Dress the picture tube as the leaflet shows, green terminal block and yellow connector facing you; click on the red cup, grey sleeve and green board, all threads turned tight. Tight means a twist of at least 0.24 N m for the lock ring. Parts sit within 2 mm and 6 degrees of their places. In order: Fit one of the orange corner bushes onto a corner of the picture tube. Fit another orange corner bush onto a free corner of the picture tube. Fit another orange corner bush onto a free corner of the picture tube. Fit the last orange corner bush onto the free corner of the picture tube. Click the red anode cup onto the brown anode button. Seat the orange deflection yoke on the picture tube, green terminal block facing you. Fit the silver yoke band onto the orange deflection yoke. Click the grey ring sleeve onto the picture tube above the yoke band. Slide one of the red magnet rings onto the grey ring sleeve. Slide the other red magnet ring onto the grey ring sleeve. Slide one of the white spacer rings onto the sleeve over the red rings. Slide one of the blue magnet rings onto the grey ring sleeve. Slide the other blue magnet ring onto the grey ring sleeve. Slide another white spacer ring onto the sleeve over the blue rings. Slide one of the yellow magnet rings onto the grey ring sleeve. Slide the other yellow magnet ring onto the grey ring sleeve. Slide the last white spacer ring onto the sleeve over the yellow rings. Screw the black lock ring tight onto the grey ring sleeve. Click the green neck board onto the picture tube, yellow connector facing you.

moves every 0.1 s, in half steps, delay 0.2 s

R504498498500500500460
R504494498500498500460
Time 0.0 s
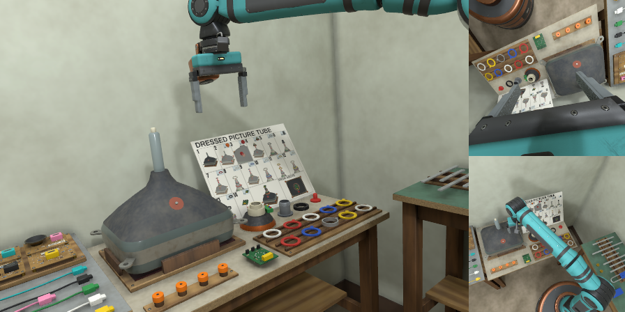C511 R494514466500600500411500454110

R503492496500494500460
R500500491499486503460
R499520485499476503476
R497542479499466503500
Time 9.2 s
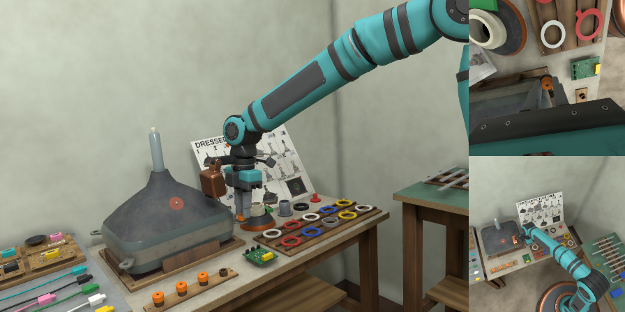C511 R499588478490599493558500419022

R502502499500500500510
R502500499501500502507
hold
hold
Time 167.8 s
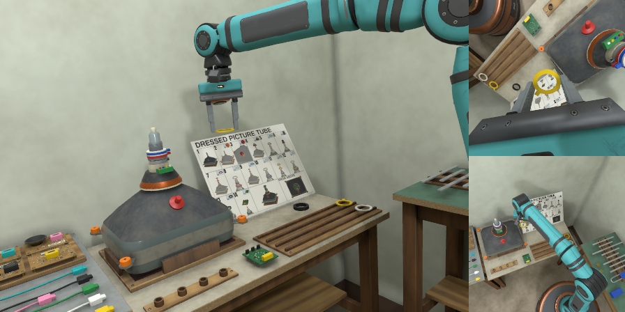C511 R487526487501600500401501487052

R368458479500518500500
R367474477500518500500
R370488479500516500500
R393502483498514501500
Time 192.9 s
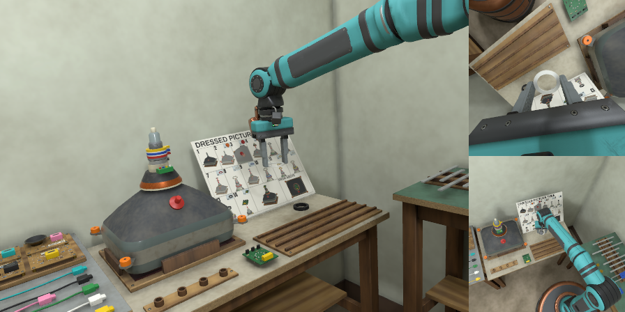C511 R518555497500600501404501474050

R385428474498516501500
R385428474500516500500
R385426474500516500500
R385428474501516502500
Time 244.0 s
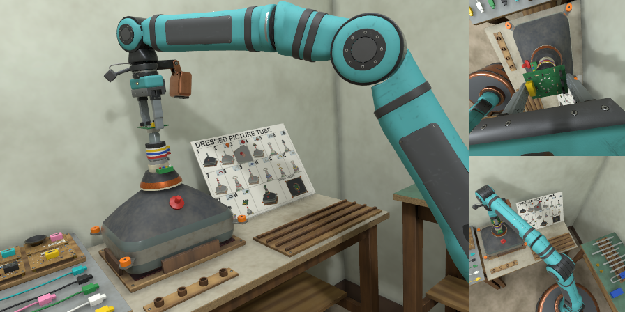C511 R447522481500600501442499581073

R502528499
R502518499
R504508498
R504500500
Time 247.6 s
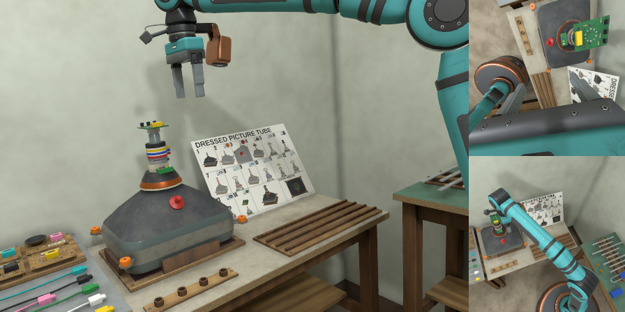C511 R475504466501600501442500581088

hold
hold
hold
hold
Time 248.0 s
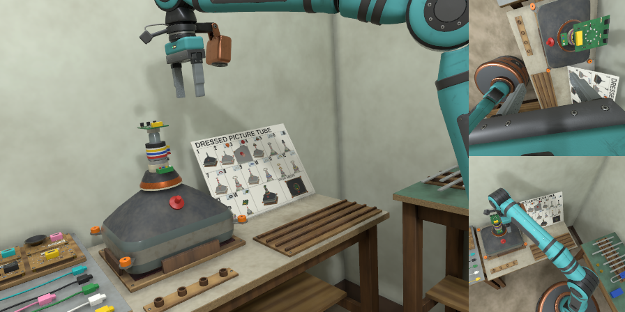C511 R475504466501600501442500581088

hold
hold
hold
hold
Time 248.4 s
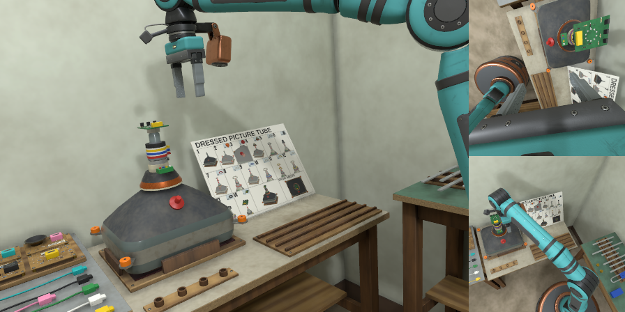C511 R475504466501600501442500581088

done
